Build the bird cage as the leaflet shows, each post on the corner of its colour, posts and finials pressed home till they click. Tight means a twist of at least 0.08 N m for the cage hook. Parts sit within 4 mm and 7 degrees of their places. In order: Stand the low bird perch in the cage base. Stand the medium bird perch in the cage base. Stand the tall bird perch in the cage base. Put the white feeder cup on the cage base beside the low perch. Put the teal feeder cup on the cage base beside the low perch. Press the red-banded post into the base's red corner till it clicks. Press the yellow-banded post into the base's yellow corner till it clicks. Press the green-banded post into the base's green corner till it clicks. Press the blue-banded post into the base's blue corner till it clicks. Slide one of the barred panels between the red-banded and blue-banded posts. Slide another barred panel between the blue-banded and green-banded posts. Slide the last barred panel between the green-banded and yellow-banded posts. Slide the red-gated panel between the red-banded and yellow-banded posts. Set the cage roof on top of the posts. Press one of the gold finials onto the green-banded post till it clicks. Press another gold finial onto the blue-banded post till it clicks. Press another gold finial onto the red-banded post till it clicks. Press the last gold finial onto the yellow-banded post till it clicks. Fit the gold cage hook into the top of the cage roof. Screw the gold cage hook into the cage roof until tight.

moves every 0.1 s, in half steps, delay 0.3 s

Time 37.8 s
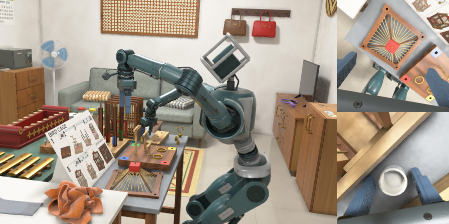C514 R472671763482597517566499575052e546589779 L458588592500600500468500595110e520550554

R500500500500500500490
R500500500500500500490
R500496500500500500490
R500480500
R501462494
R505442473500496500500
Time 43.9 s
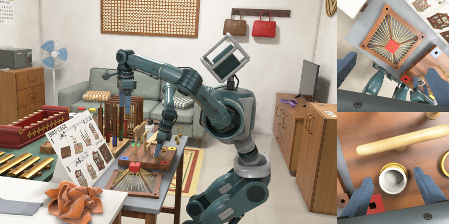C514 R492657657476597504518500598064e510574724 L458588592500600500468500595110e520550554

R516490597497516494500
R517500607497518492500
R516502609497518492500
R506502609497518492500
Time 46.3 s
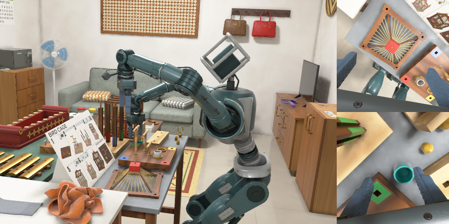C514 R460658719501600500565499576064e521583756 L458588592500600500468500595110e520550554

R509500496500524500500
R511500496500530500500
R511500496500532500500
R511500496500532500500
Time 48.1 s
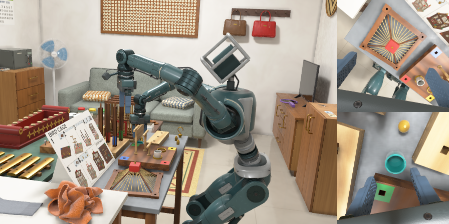C514 R465659717501600500594500533054e523581758 L458588592500600500468500595110e520551554

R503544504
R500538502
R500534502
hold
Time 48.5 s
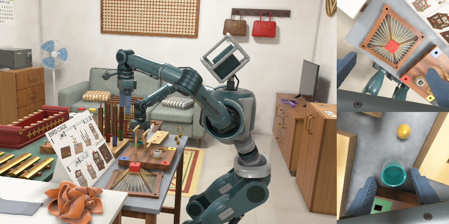C514 R466667719501600500594499533055e523585759 L458588592500600500468500595110e520550554

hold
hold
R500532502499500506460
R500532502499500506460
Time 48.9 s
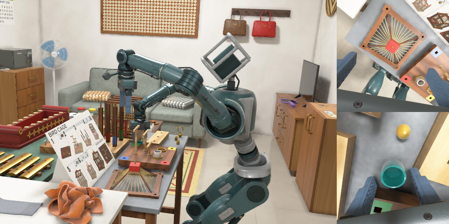C514 R466667719503600501594497533055e522586758 L458588592500600500468499595110e520551554

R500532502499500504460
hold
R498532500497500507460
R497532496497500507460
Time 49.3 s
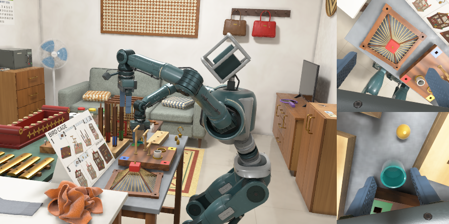C514 R466667719503600501594497533052e522586758 L458588592500600500468499595110e520551554

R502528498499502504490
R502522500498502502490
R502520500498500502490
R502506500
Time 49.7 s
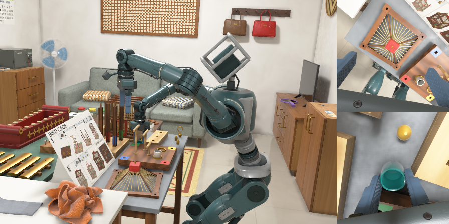C514 R466669719501600501594499533037e522586758 L458588592500600500468499595110e520551554

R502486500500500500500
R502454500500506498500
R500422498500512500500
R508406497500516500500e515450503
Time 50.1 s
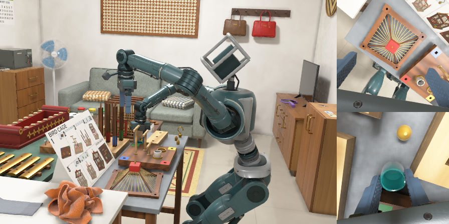C514 R466668719500600500594500533037e523585759 L457588592500600500468500595110e520551554

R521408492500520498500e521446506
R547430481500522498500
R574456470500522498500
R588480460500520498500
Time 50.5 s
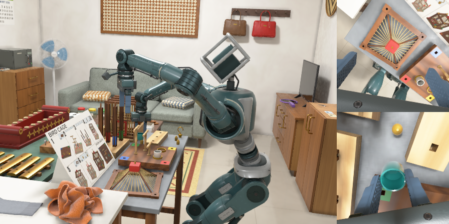C514 R468650718500600500597500522037e527576760 L458588592500600500468500595110e520550554

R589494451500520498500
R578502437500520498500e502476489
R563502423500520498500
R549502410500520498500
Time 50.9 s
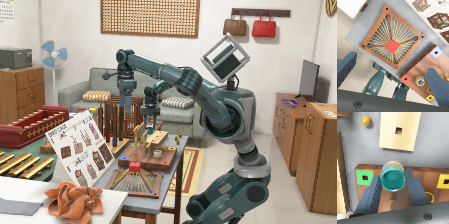C514 R484644710500600500600500507037e532570764 L458588592500600500468500595110e520550554

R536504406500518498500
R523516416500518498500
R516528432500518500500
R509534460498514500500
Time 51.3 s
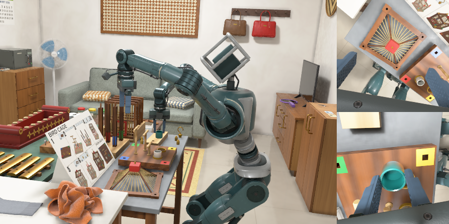C514 R495644692501600500600499493037e527565755 L458588592500600500468500595110e520550554

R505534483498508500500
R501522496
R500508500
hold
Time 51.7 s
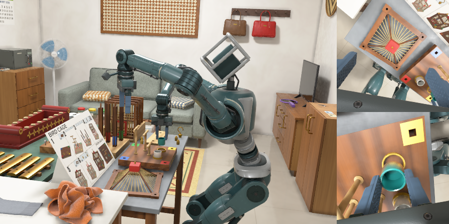C514 R497651682501600500598499483037e521567747 L458588592500600500468500595110e520550554

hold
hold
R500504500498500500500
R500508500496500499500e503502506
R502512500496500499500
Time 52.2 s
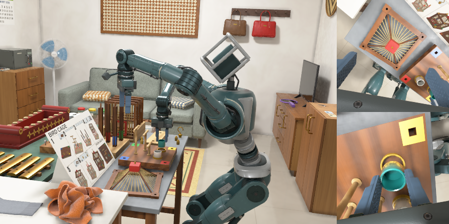C514 R497652682501600500598499483037e521568747 L458588592500600500468500595110e520550554

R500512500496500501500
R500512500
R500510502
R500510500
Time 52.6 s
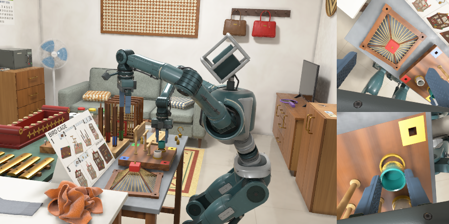C514 R498654682501600496598498483037e521569748 L458588592500600500468500595110e520551554

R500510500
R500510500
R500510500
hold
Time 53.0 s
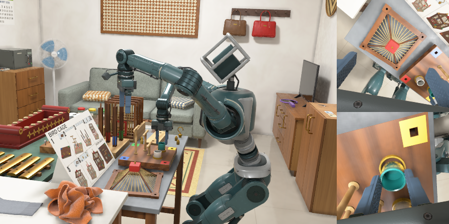C514 R498656682501600496598498483037e520570748 L458588592500600500468500595110e520551554

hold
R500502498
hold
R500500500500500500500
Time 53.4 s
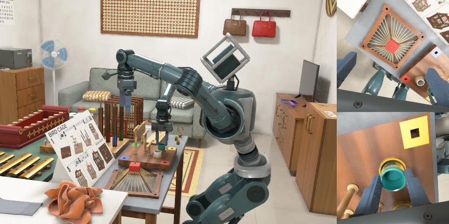C514 R498657683501600497598498483037e520570748 L458588592500600500468500595110e520551554

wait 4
R500500500500500500517
hold
hold
hold
R500494498
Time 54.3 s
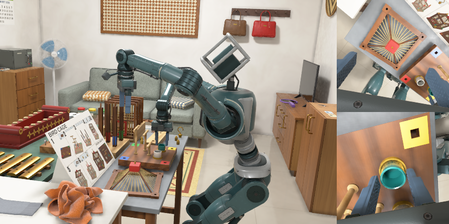C514 R498657683501600497598498483054e520570748 L458588592500600500468500595110e520551554

R502484498
R502474498498500500500
R500464500
R500462500
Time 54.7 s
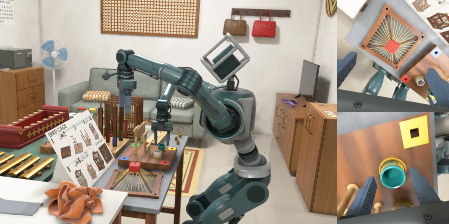C514 R498655682501600497598498483054e520570748 L458588592500600500468500595110e520551554

R500468500
R500480500
hold
hold
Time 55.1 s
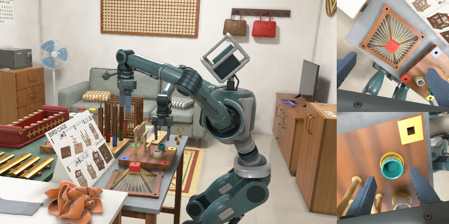C514 R498648682501600496598498483054e523567750 L458588592500600500468500595110e520551554

hold
R500498500 L500498500
R500492500e500488498 L500492500e498490500
R500480500e500478498 L500480500e498480500
R500470500e500468498 L500470500e500470500
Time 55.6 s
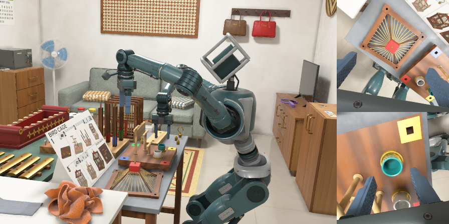C514 R498647682501600496598498483054e523566750 L458588592500600500468500595110e520551554

R500462500e500462500 L500462500e500462502
R500454500e500456500 L500454500e500456502
R500446500e502452502 L500446500e499454504
R500450500e502456500 L500450500e498456502
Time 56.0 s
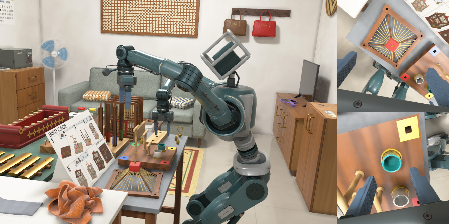C514 R498641682501600496598498483054e523560750 L458582592500600500468500595110e520545554

R500458500e500460500 L500458500e500458500
R500460500e498460500 L500460500e500458500
R500458500e500458500 L500458500e500458500
R502456500e500456500 L500456500e500458500
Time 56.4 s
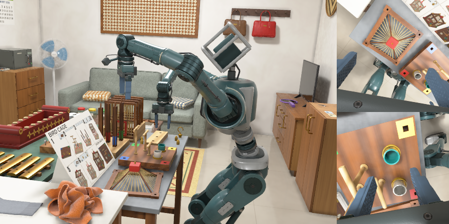C514 R498630682501600496598498483054e524550750 L458570592500600500468500595110e520535554

R500460500e500458498 L500460500e500458500
R500460500e500458498 L500460500e500458500
R500460500e500460498 L500460500e500458500
R500460500e498460500 L500458500e500458500
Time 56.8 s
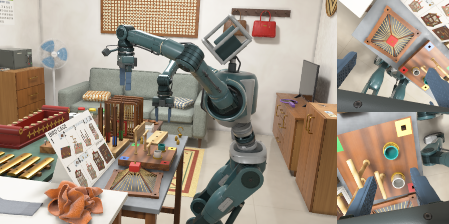C514 R498621682501600496598498483054e524541750 L458562592500600500468500595110e520526554

R500460500e498460500 L500458500e500458500
R500456500e500456500 L500458500e498458500
R500454500e500456500 L500456500e498458500
R500456500e500458500 L500458500e500458500
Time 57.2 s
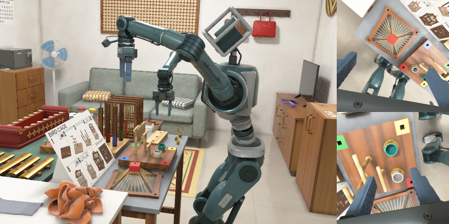C514 R498613682501600496598498483054e523533750 L458554592500600500468500595110e520517554

R500458500e500458498 L500458500e500458500
R500460500e500458498 L500460500e500458500
R500460500e500460498 L500460500e500458500
R500462500e498460500 L500460500e500460500
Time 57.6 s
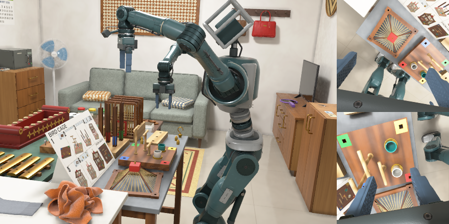C514 R498604682501600496598498483054e524523750 L458545592500600500468500595110e520508554

R500460500e500458500 L500458500e500458500
R500458500e500458500 L500458498e500458500
R500462500e498460498 L500462500e500460500
R500470500e496464499 L500470500e499462496
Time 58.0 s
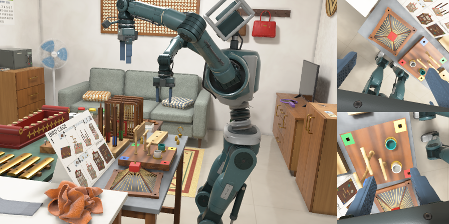C514 R498595682501600496598498483054e524515750 L458536592500600500468500595110e520500554

R500482500e496476499 L500482500e499474496
hold
R500498500
hold
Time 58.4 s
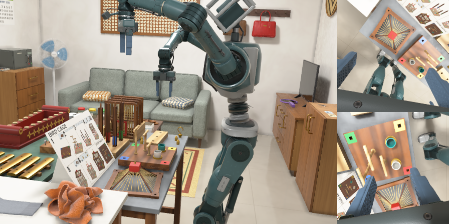C514 R498589682501600496598498483054e523507750 L458529592500600500468500595110e520492554

hold
hold
hold
B500497508
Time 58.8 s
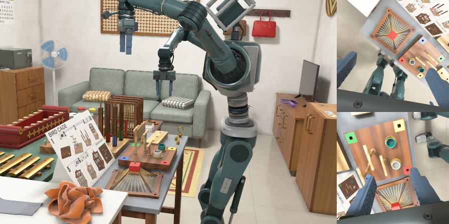C514 R498589682501600496598498483054e523507750 L458529592500600500468500595110e520492554

B501490522
B501482539
B502476553
B502472563
B503469569
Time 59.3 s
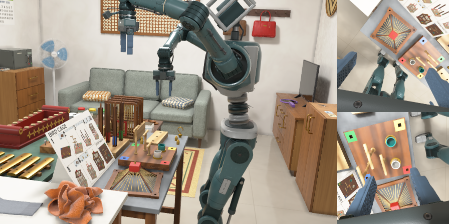C514 R497589681501600496599498487054e518507750 L460529589500600500464499593110e526492554

B503468569
B503470567
B502474558
B502479546
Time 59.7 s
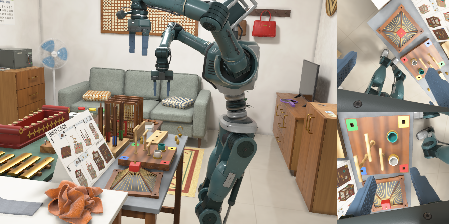C514 R494589676502600497600498505054e501507747 L475529579500600500447499585110e547492557

B501486530
B501494514
hold
hold
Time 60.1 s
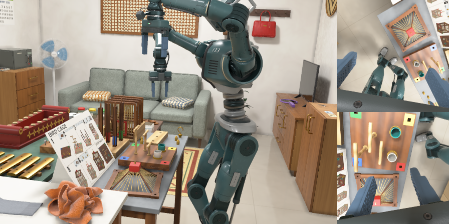C514 R492589672503600497598498521054e489507744 L489529573500600500435499576110e562492562

hold
hold
R484500509500502500492
R465500517500506500500
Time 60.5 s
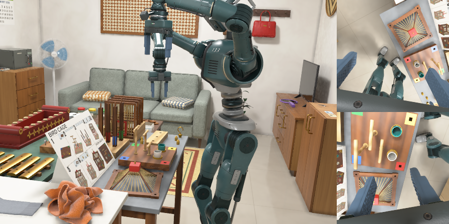C514 R492589671503600497597498522054e489507743 L490529572500600500434500575110e562492562

R445500527500510500500
R429500535502512500500
R415500542502512500500
R408500545502514502500
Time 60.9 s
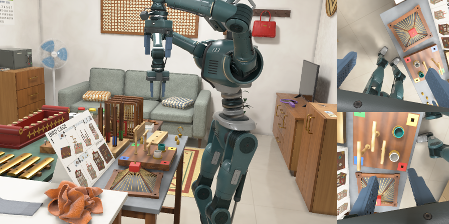C514 R487589674503600497598498520046e489509747 L490529573500600500434500575110e562492562

R406500546502516502500
R404500546502516502500e501510515
R406502544502514500500
R406504546502514500500
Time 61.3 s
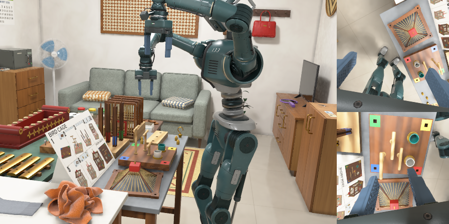C514 R466589684502600498600498508046e489512753 L490529573500600500434500575110e562492562

R407510547502516502500
R408516545502516502500
R408524543502516502500
R411530541502516502500
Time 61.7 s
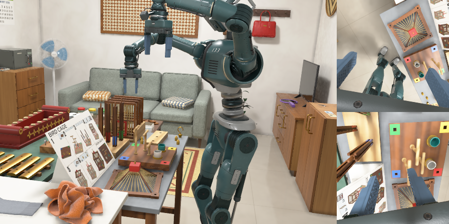C514 R446590694502600499600498497046e488516754 L490529573500600500434500575110e562492562

R417534539502514502500
R429534533502512502500
R447528525502508502500
R464520516502506502500
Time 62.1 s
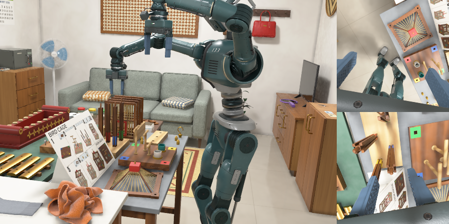C514 R430595703502600499599498486046e485524749 L490529573500600500434500575110e562492562

R480510506
hold
hold
hold
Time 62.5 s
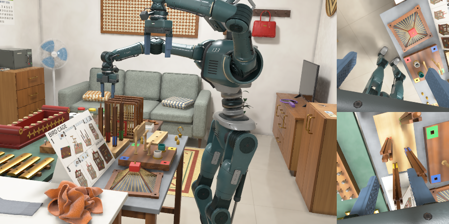C514 R420601708501600500598499480046e483530744 L490529573500600500434500575110e562492562

R500512508
R502526517
R505540524
R505546524
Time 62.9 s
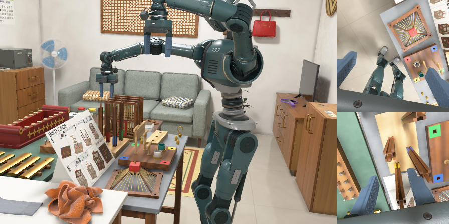C514 R420601708501600500598499481046e483530744 L490529573500600500434500575110e562492562

R504550519
R503546513e500516502
R503544507
R500540500
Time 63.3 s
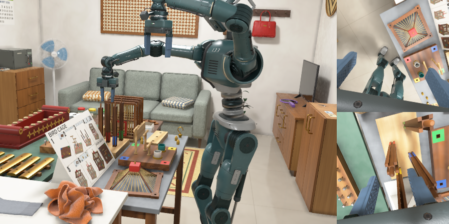C514 R421609713501600500598499480046e483534747 L490529573500600500434500575110e562492562

R500538500
R498530500
R500518500
R500506500500502500500
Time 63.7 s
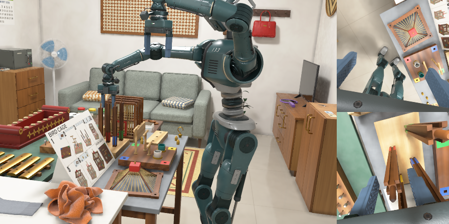C514 R421619714501600500598499480046e483538746 L490529573500600500434500575110e562492562

hold
hold
R500500500500500500460
R500500500500500500460
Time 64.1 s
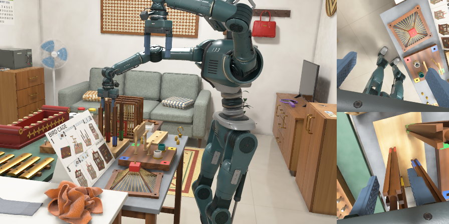C514 R421622714501600500598499480046e483540745 L490529573500600500434500575110e562492562

R500498500500500500460
hold
R500500500500500500460
R500500500500500500466
hold
R500500500
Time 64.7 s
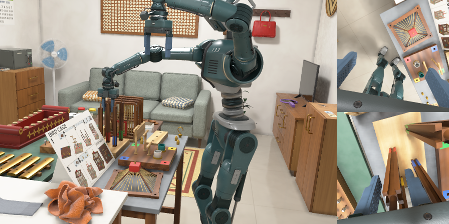C514 R421622714501600500598499480029e483540745 L490529573500600500434500575110e562492562

R500498500
R500482500
R500460500
R500430500
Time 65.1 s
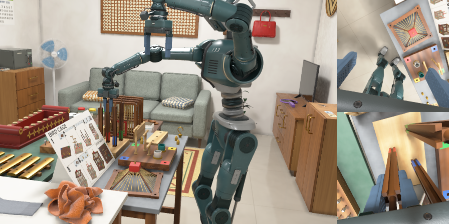C514 R421622714501600500598499480019e483540745 L490529573500600500434500575110e562492562

R502410500
R515400499
R533408499
R564436498500498500500e527438553
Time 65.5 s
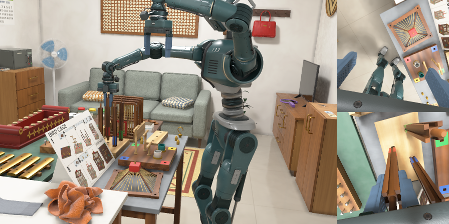C514 R421609714501600500598499480019e483532749 L490529573500600500434500575110e562492562

R595468499e534450567
R609492500e536470569
R611498498e533480561
R613502497e533480553
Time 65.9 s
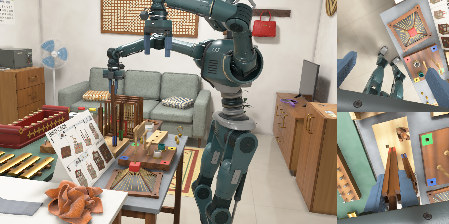C514 R433595713500600500598500481019e489520760 L490529573500600500434500575110e562492562

R613502497e532494550
R615502497e530510550
R612502496
R612500492500498498500
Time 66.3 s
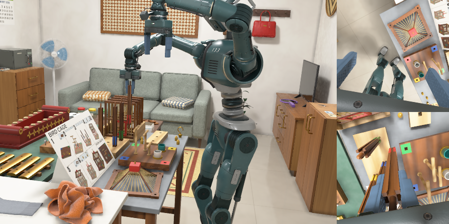C514 R459594713499600501598501481019e496516772 L490529573500600500434500575110e562492562

R608500483
R599500461
R586502435e470480450
R562502414e455472418
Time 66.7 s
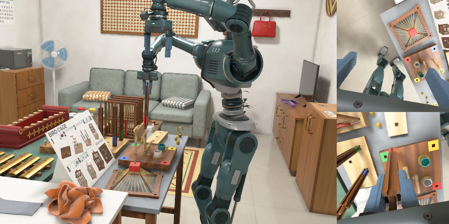C514 R482594710499600501598502482019e501517779 L490529573500600500434500575110e562492562

R541500399e449476396
R526500391e454486387
R521500390e462492385
R519500389e473496385
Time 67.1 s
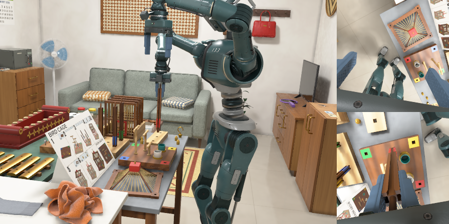C514 R494594694499600501598501482019e493512763 L490529573500600500434500575110e562492562

R519500387498498500500e481498385
R519500389e490504389
R518502391e497508393
R518516393
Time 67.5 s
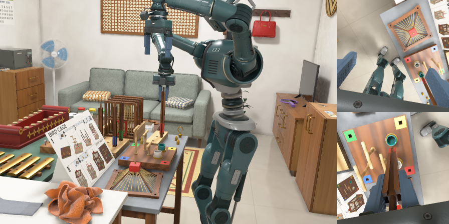C514 R498594670500600501598501482019e487511739 L490529573500600500434500575110e562492562

R516532401
R512556427
R506572454
R500566480
